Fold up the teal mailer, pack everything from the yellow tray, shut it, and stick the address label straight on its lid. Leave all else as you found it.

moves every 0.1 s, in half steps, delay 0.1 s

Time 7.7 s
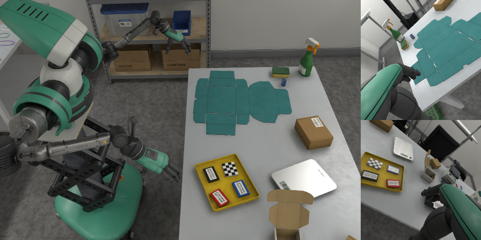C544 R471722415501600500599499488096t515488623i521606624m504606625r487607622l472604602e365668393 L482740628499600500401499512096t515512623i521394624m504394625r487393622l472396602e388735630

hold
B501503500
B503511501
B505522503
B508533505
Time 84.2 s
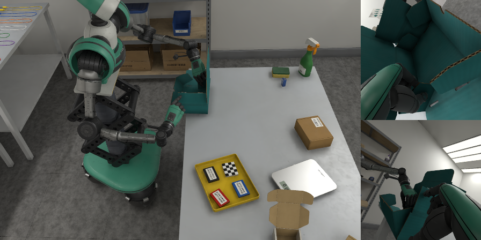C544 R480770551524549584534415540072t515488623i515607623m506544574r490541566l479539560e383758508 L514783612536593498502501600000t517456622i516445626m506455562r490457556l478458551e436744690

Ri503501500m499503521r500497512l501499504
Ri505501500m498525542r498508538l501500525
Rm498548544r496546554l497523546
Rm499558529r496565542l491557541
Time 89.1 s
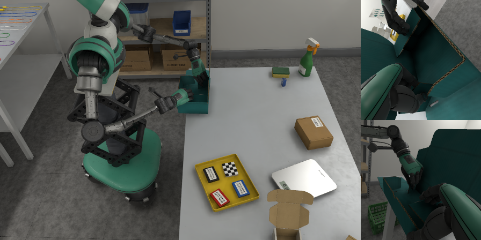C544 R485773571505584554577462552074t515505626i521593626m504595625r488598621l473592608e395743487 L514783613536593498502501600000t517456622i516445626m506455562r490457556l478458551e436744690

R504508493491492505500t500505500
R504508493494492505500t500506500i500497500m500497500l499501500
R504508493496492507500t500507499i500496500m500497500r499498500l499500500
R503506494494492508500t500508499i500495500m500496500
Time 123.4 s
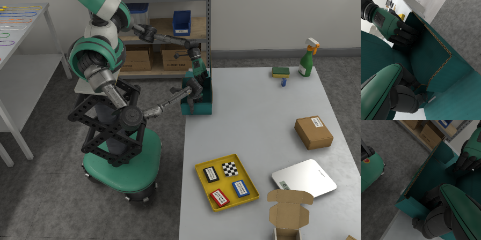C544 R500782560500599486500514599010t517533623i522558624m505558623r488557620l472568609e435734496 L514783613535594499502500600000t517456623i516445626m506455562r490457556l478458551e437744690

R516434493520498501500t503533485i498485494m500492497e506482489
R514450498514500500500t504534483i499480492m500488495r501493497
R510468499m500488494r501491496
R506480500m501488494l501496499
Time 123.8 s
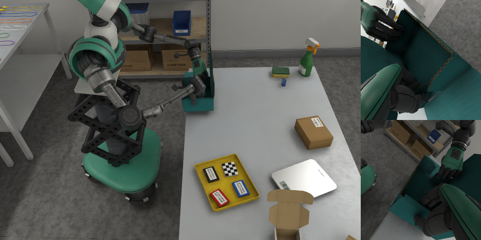C544 R503769559501600500498500600004t516540622i521559624m504559625r487560622l472560610e435731493 L514782613535594499502500600000t517457623i516446626m506455562r490457556l478458551e437744690

R503486500
R501490501i496481491m501488494
R501492501
R503506500
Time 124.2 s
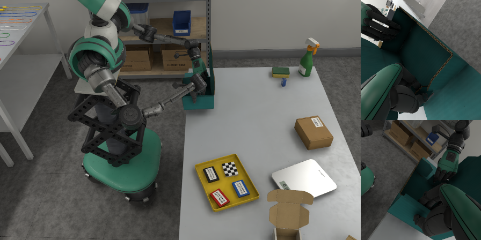C544 R503766559500600501498499600003t517540622i522558624m505559625r488559622l472560610e436730494 L514782613535594499502500600000t517457623i516446626m506455562r490457556l478458551e437744690

R503522500
R503532503
R501532504
R501522507 Lt501464479i508538476
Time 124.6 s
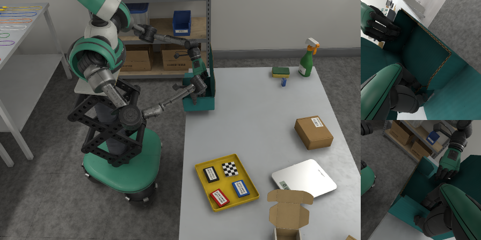C544 R503769559500600501498499600003t516539623i517557624m505557624r487558622l472559609e436731494 L514782613535594499502500600000t517457623i516446626m506455562r490457556l478458551e437744690

Rl500499500
R503502506
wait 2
R501506504
R500512503m500489494l499500500
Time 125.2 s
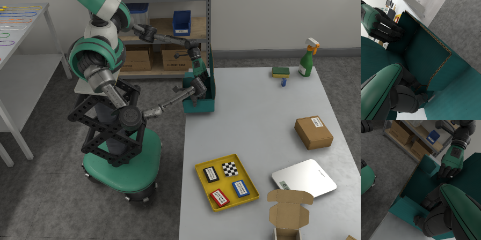C544 R503771559500600501498499600003t516538623i517556623m505557624r488557621l471558609e435732494 L515782613535594499502500600000t517457623i516446626m506455562r490457556l478458551e437744690

R500516503
R500516503
R498514504t505531484m501490494l502500500
R498514504
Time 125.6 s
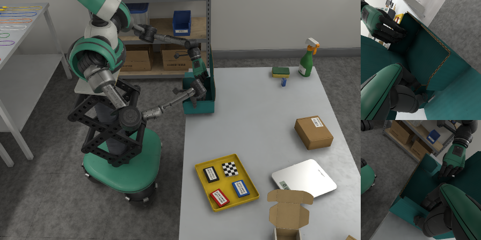C544 R503774559500600501499499600003t515538623i517556623m504557624r488557621l471558610e434733494 L515782613535594499502500600000t517457623i516446626m506455562r490457556l478458551e437744690

R500514506494500500500 L496508498
R501514507487500498500t504531484l501499499 L496504498
R503514509483500499500
R501514507483502499500
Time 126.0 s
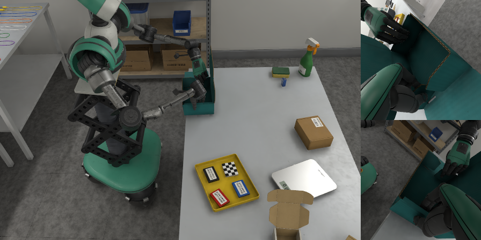C544 R503776559500600497498503600003t516538623i517556623m504556624r488556621l473558609e435733495 L514782613534594500502500600000t517457623i516446626m506455562r490457556l478458551e437744690

R500516506483502499500
R500520506480500499500r500496498
R498524504482500501500
R498528504482500501500
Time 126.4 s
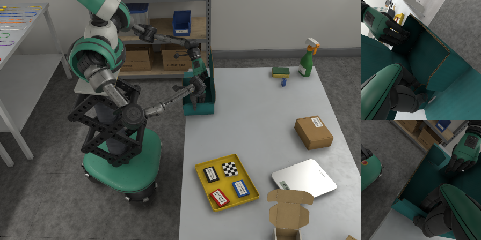C544 R503777559501599485499515599003t516537623i517554622m504555623r488555620l473557609e438732497 L514782613535594500502500600000t516457623i516446626m506455562r490457556l478458551e437744690

R500534503482500501500t505535481i503488495m500495498r501499500
R499536501482500501500
R499536499
R499534499494502503500
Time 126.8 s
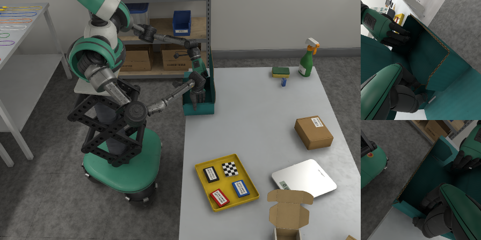C544 R504778560502596473499527596003t517535623i520553622m504554622r488554620l473557609e441731499 L514782614535594500502500600000t516457623i516446626m506455562r490457556l478458551e437744690

hold
hold
R497528497t502529487i499493497m500497499r500499500
R499524499t500510497i500497499m500499500
R499518499t500499500i500501500m500501500r500501500
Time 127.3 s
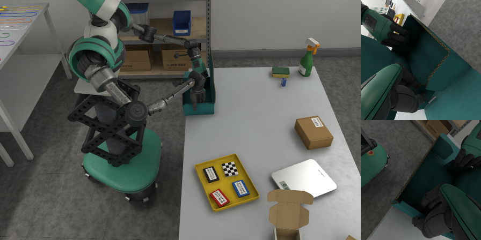C544 R504778560502596472500528596004t517535623i520553621m504554622r488554620l473557609e441731500 L514782613535594500502500600000t516457623i516446626m506455562r490457556l478458551e437744690

R500514500t500499500m500502500r500502500l500502500
R500504500t500499499i500502500m500503500r500503500l500503500
R500494500499500501500t500499499i500502500m500503500r500503500l500504500
Rt500496499i500506501m500505501r500507501l500506500
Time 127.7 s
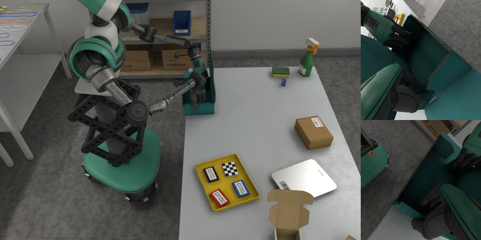C544 R504779560501596471499529596010t517530624i521555621m504556622r488556620l473559609e441732500 L514782613534594500502500600000t517456623i516445626m506455562r490457556l478458551e437744690

Rt499497500i500511503m500507502r500509501l500508500
Rt498498501i500513504m500506503r499508501
Ri500512503m500506502l499504501
Rt499500501i500503501m500504502
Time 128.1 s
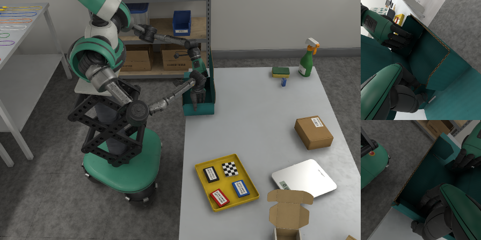C544 R504778560501596471499529596024t516527624i521568625m504564624r488565621l473567609e442731500 L514782613534594499502500600000t517456623i516445626m506455562r490457556l478458551e437744690

Rt500501500i500497500m500504501
Rr500501500
hold
R499500499
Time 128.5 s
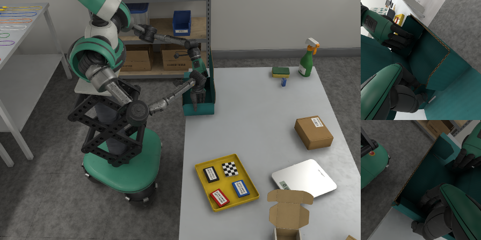C544 R504778560501596471499529596026t515527624i521567626m504568626r487567621l472568610e442731500 L514782613534594499502500600000t517456623i516445626m506455562r490457556l478458551e437744690

R497500497i500498500m500498500
R497500497
hold
hold
R500472494517494492500t500495500i500503499m500504499r500505500l500505500
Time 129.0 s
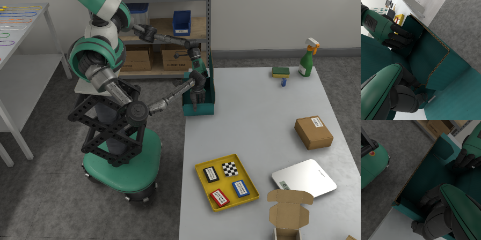C544 R503778560501596471499529596025t515527624i521567626m504568626r487567621l472568610e441731500 L514782613534594499502500600000t517456623i516445626m506455562r490457556l478458551e437744690

R502444487533490483500t500491500i501509499m500509499r500509500l500509500
R505422485542488472500i501510499
R508424485541490465500i500508499
R506448492528494474500i500503500m500501500
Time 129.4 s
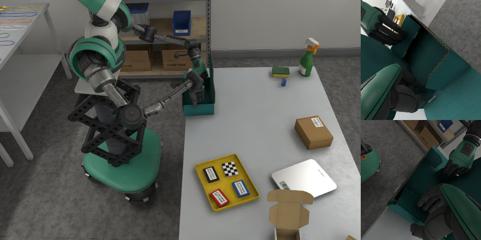C544 R504769559512599489496512599039t515520624i521574625m504575625r487574621l472576610e435730493 L514782613534594499502500600000t517456623i516445626m506455562r490457556l478458551e437744690

R503480497512498489500i500499500
Ri500498501
hold
hold
